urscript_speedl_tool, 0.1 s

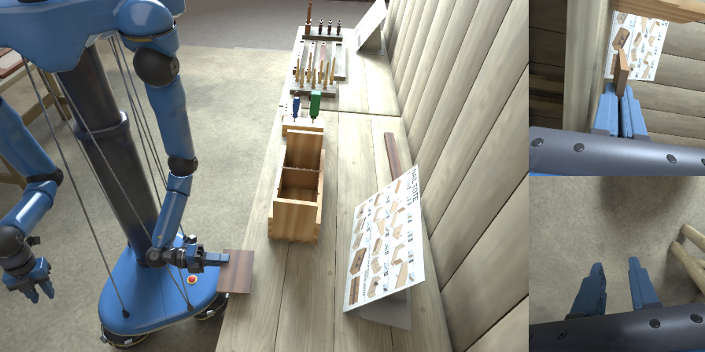R -633 912 461, 3 99 -12, 94 2 35, 30. L -130 959 602, 100 0 -6, 0 -100 0, 7. Base. Camera 993, 0 69 72, 100 1 0

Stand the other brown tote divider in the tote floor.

speedl(in_tool([0.000, 0.000, 0.000, 0.00, 0.00, 0.00]), a=5) # right
rq_move(174) # right
speedl(in_tool([0.000, 0.000, 0.000, 0.00, 0.00, 0.00]), a=5) # left
rq_move(255) # left
set_base([-0.032, -0.002, 0.08])
